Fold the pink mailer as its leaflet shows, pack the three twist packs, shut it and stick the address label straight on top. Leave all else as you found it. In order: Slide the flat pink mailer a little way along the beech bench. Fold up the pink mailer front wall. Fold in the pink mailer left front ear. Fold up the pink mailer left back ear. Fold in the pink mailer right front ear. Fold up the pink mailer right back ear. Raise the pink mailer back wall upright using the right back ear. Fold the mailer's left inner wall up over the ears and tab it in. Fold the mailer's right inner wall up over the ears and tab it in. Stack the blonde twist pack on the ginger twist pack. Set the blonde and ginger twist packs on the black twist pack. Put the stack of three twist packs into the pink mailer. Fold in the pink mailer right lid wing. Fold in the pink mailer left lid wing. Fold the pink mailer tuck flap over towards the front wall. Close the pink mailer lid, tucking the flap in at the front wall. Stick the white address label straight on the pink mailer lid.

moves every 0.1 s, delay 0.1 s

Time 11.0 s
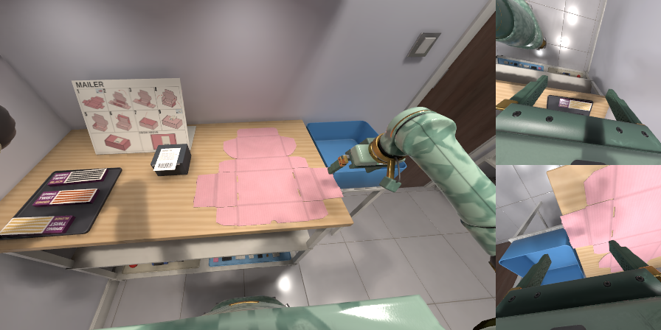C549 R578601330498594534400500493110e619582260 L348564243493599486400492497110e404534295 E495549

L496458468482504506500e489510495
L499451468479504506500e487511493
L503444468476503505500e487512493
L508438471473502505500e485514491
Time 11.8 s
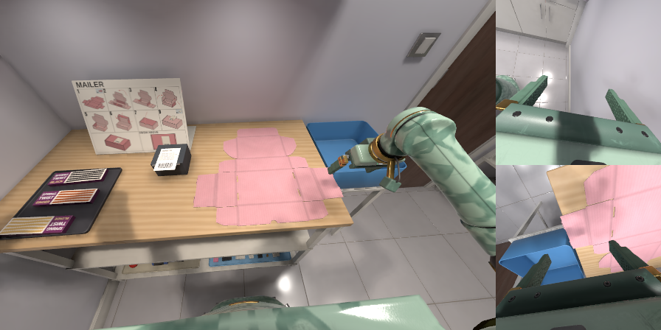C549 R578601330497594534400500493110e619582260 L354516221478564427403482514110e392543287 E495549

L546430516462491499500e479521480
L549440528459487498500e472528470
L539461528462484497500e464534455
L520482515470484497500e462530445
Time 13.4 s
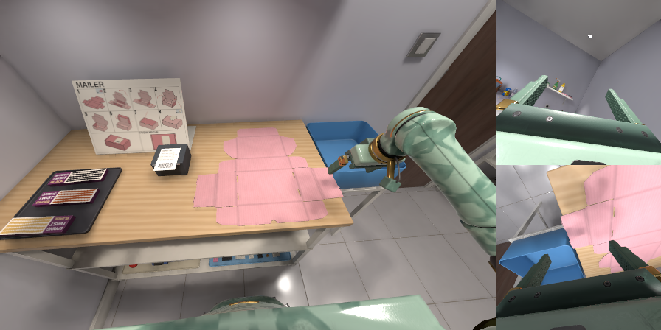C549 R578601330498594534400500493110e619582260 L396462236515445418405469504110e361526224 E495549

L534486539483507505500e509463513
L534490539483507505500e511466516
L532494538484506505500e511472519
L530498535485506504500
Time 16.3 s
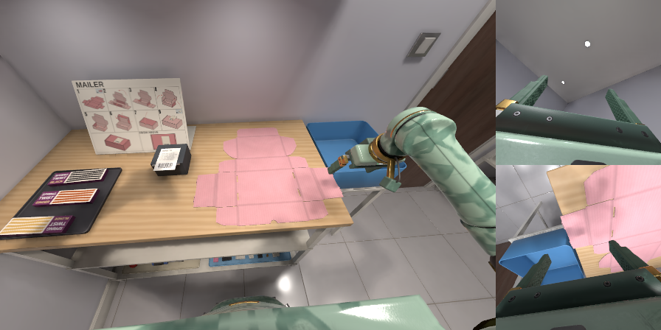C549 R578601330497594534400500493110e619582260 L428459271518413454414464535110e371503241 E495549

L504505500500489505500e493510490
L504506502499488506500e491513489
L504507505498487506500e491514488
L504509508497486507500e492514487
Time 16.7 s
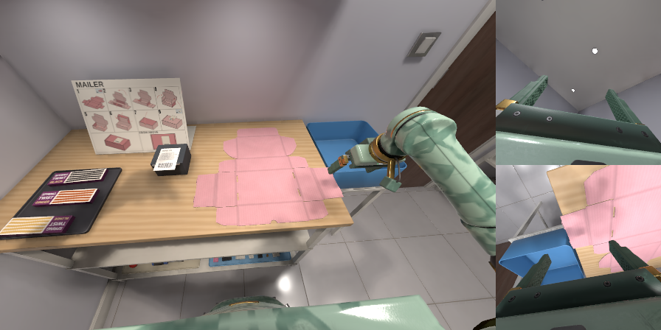C549 R578601330497594534400500493110e619582260 L430462272532415459412457521110e368508237 E495549

L504510512495485508500e492516487
L503511517493485508500e491519487
L502513521491484507500e491522487
L500515527489484507500e492523488
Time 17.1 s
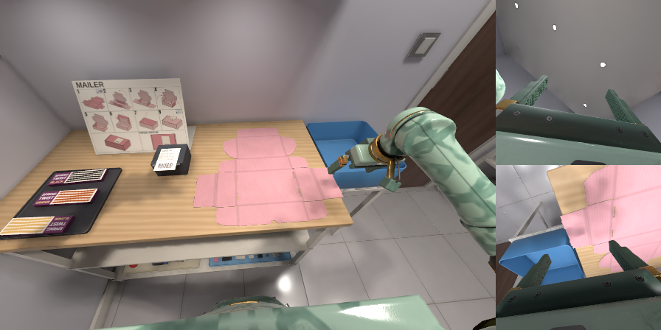C549 R578602331497594534400500493110e619582260 L431467278549416474414449505110e364516231 E495549

L498517532486484507500e492526488
L496520536484485507500e492527488
L495524539481486506500e494529492
L493529543478487505500
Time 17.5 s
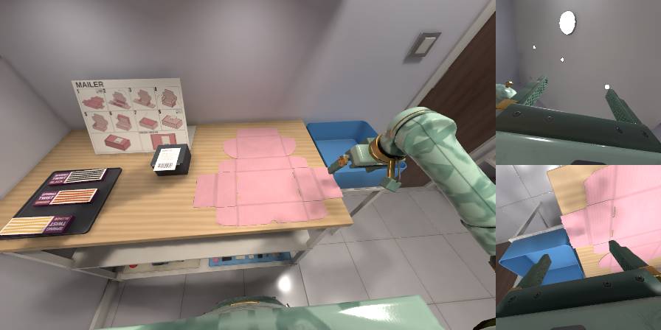C549 R578601330497594534400500493110e619582260 L431475292560420504420440498110e361527227 E495549

L493533545476488504500
L493538546474490503500
L495544546472491502500e499534501
L498550546471493502500e501534506
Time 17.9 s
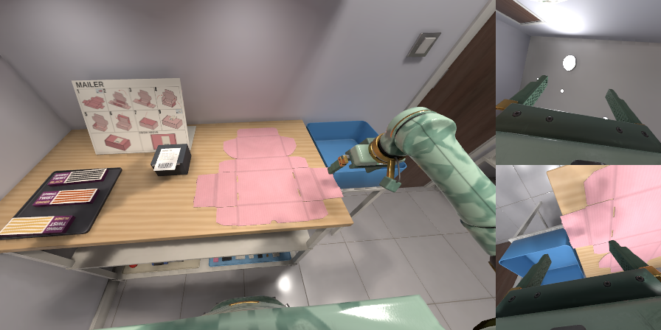C549 R578601330497594534400500493110e619582260 L428490311560432541423437507110e360541226 E495549

L501554544470495502500e502534508
L504558541469496502500e504534510
L507563538468497503500e506531513
L510566534469498503500e508530516
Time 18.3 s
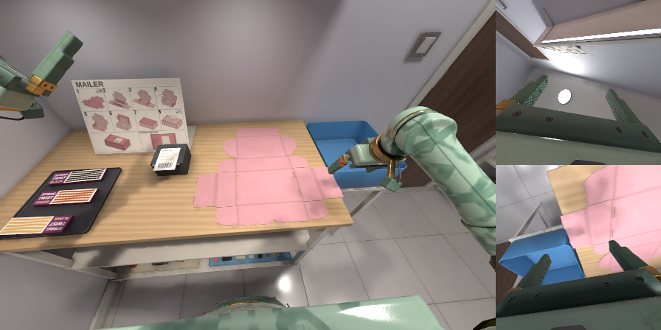C549 R578601330498594534400500493110e619582260 L429514329558458570424442529110e362555231 E495549

L512568530469498504500e509529518
L517571525469500506500e511528521
L518570520470500508500e513526524
L522569514471501510500e515523526
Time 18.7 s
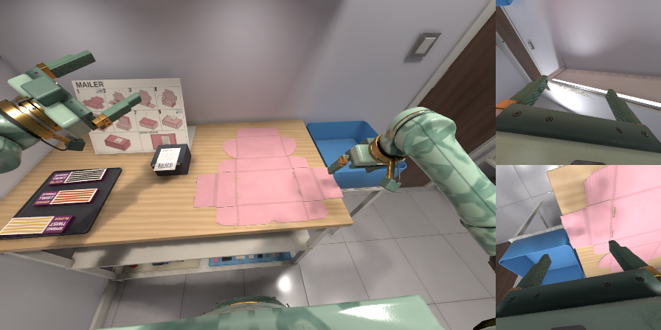C549 R578601330498594534400500493110e619582260 L435543342559497581427455551110e367568240 E495549

L524566509472502511500e516519528
L525563503474503513500e517516529
L525559498475504515500e518514530
L524552494478506516500e519511530
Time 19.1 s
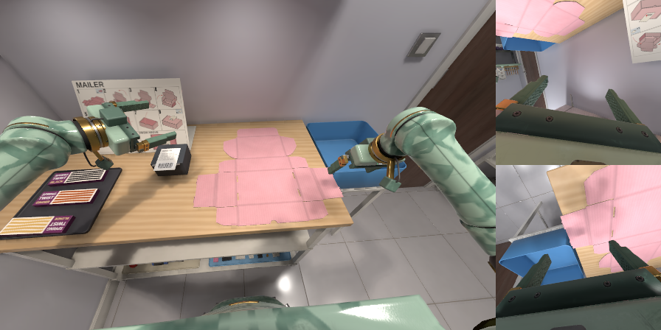C549 R578601330498594534400500493110e619582260 L445571345558538572436467569110e374576252 E495549

L522546491480506517500e520508529
L519541489482506519500e520506529
L516534488485507520500e520504528
L513529488488507520500e520502527
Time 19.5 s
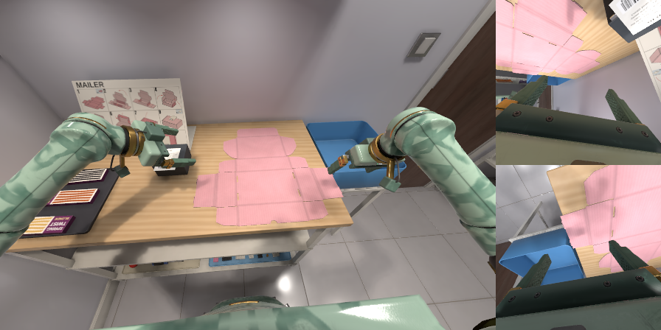C549 R578602330498594534400500493110e619582260 L454590341550569552451473583110e383579264 E495549

L510523490490507520500e520500525
L507518492492507519500e519498523
L505513493494507519500e519497522
L503509495496506518500e518497520
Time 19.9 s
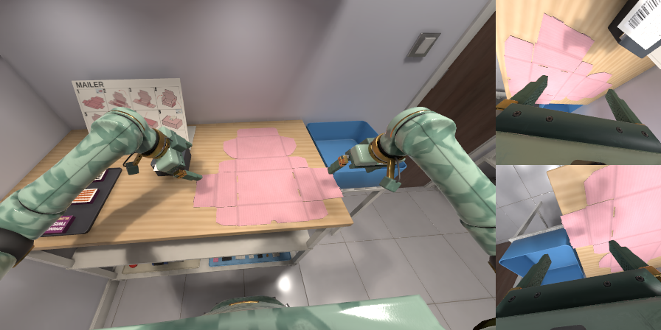C549 R578602330498594534400500493110e619582260 L458600338532587538467473591110e391579274 E495549

L502506497498506517500e517496518
L501503498499506516500e515496516
L500501500499505514500
L500500501500504512500e512495512
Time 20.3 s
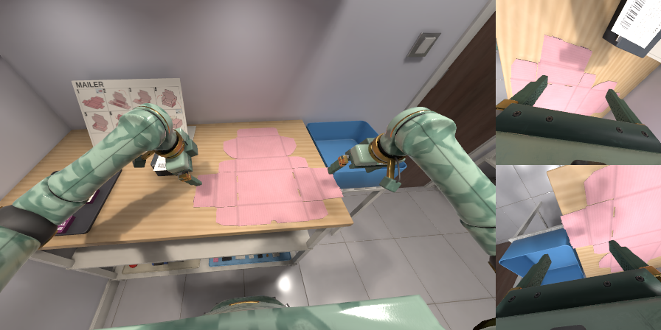C549 R578601330498594534400500493110e619582260 L459602337512593533483469593110e398577281 E495549

L500498501501503510500
L500497501501503509500e509498507
L500498501500502507500
L500499501500501504500
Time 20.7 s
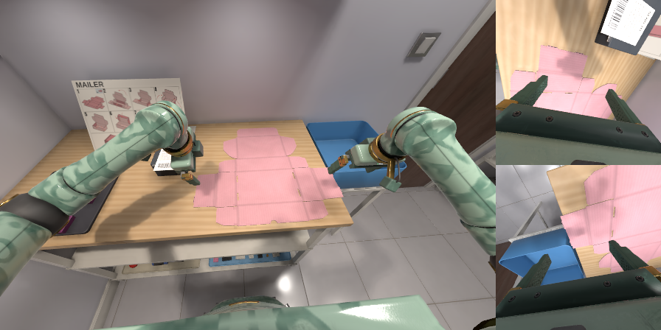C549 R578601330498594534400500493110e619582260 L459602337500594534492466594110e402575284 E495549

L500499500501501502500
hold
hold
hold
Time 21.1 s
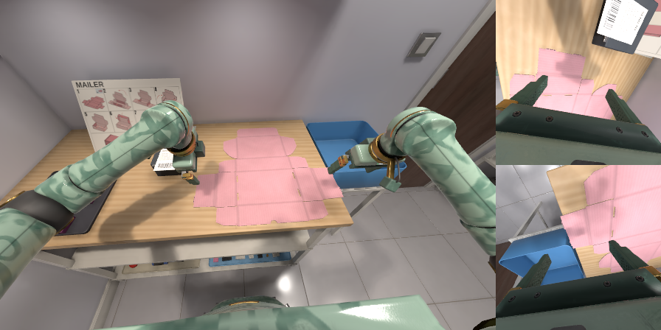C549 R578601330497594534400500493110e619582260 L459601338498594535494465594110e402575284 E495549

R498511519500500500460 L499511510499500500460
R496521539500501500460e470522522 L498522521499500500460
R495526548500500499460e463524527 L498528527500500500460
R496526548500500499460e463518526 L498527527501500500460
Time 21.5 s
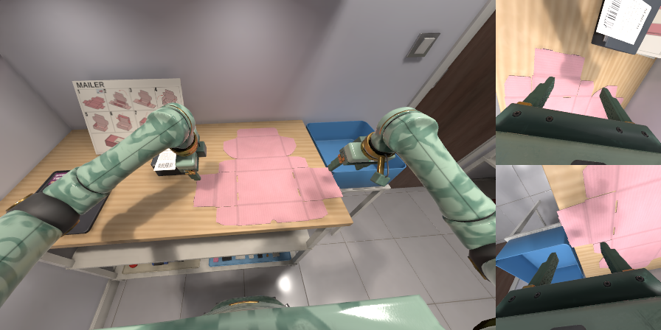C549 R577607341497594534400499494056e609589268 L459608343498594533494467594070e406580284 E495549

R496526547501500499460e464512526 L498526525501500500460
R496523544501500499470e469506524 L498524523501500500466
R497514528 L498516514
L499505505
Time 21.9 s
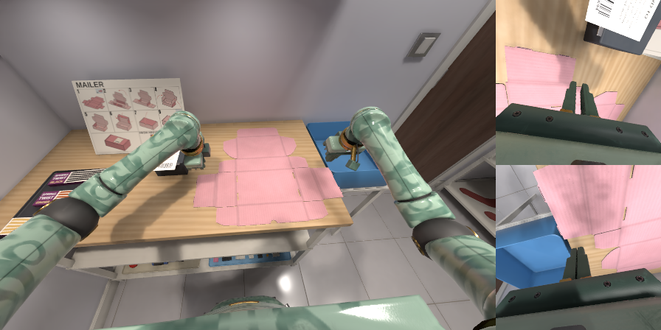C549 R576617360498594533400500494000e597592278 L458619354498594533494467594000e411583284 E495549

R500499500 L500499500
hold
R500502502 L500502501
R500515512501500500500 L499514510
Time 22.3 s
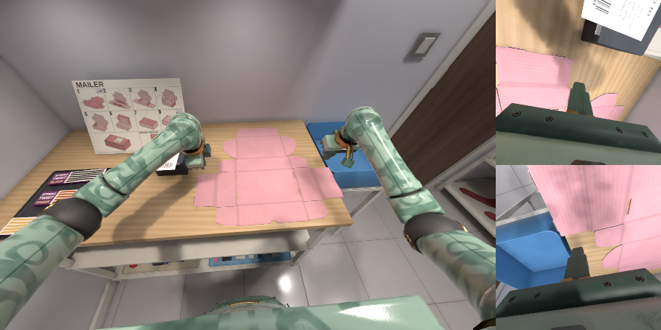C549 R576618361498594534400500494000e596592278 L458619354498594534494466594000e411583284 E495549

R499528520 L499527517
R499532518 L499531515
R500529510501499500500 L499527508501500500500
R500520503 L499519502
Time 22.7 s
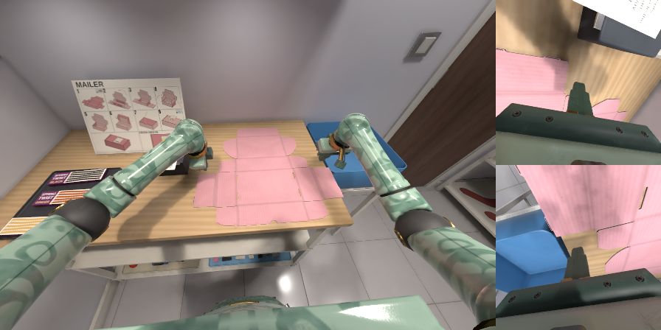C549 R576629368498594534400500494000e592593280 L458630360498594533494467594000e415585284 E495549

R500512500501500500500 L500512500
R500510500 L501509500
R500509499 L500508500
R499505499 L500505499
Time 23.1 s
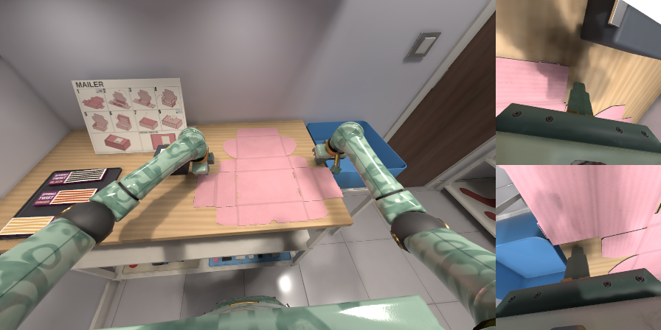C549 R576635369498594535400500494000e591594279 L458635360498594534494466594000e416587283 E495549

hold
hold
R500503495 L500502496
R500501491 L501502492
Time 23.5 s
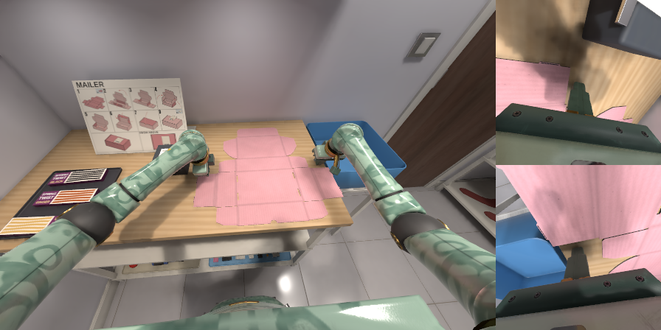C549 R576635369498593536400500494000e592594279 L458636361498594535494465594000e416587283 E495549

R501501486 L501502486
R501501483 L501502481
R502501478 L501502477
R502501475 L502502475
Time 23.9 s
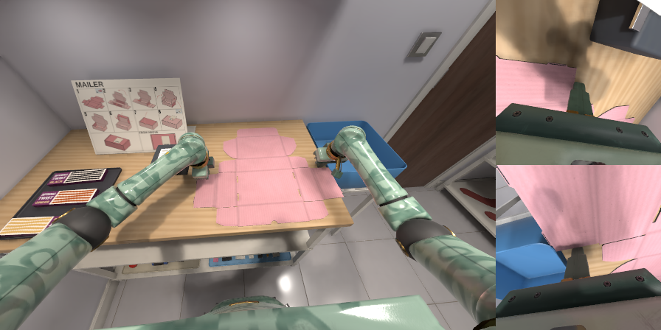C549 R576635364498593536400500493000e595596273 L458636355498594535494465594000e412589280 E495549

R502501478 L502502478
R501501483 L501502483
R501501490 L500502489
R499498496 L501499494
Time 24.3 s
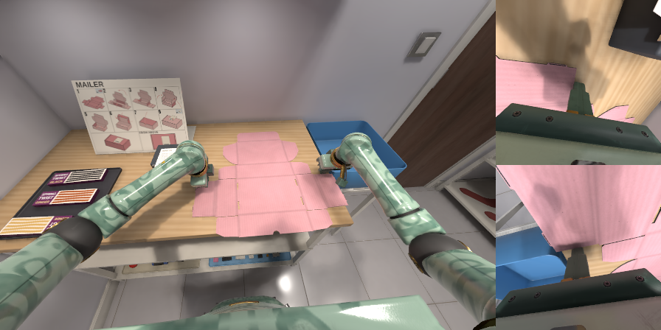C549 R576635356498593535400500493000e598598268 L459636348498594535494465593000e409591276 E495549

R493486498498500500500 L507487492
R483474497498500500540 L514474487501500499540
R470478490496500500540 L523478476502501499540
R459490483494500500540 L531489465502501498540
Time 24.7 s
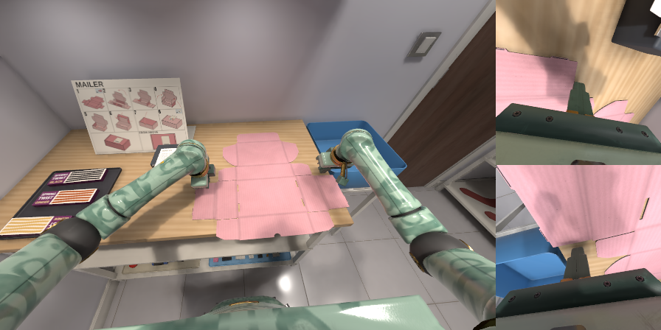C549 R572628354498594533400500493028e596597271 L463629343499593536494464593016e410591276 E495549

R455497480494500500540 L535497460502501498540
R454499480494500500540 L535498460502501498540
R454499480493500500515e474506509 L536498459502501498540
R454498480493500500500 L536497459503501498500e521517489
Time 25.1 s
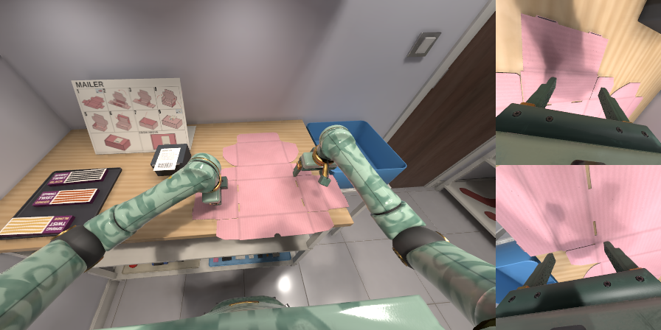C549 R553627346498597525400500493095e587599275 L477627326502592539494461592095e415597273 E495549

R454498479494500500500 L536497459503501498500
R457501480494500500500 L535498459502501498500
R469510486495500500500 L535498460502501498500
R483519492 L533498463502501498500
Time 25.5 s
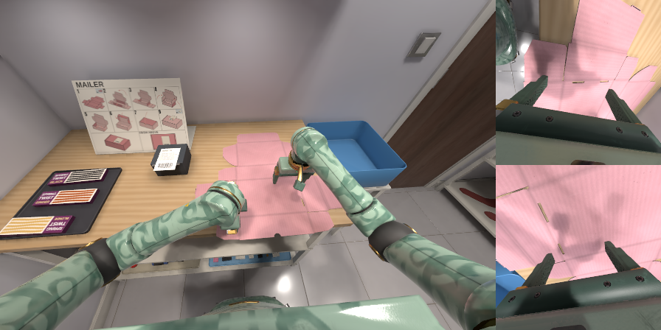C549 R534628338499599516400500494095e578601278 L492626309506590543494458590110e425604268 E495549

R493518496 L522498476
R499513498 L508499491
R500511500
R500510500
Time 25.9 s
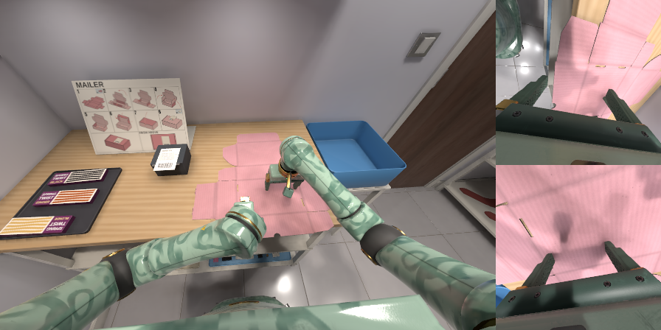C549 R531635337499599515400500494095e576603276 L499626300507589544494456590110e430606265 E495549

R500508500
hold
hold
hold
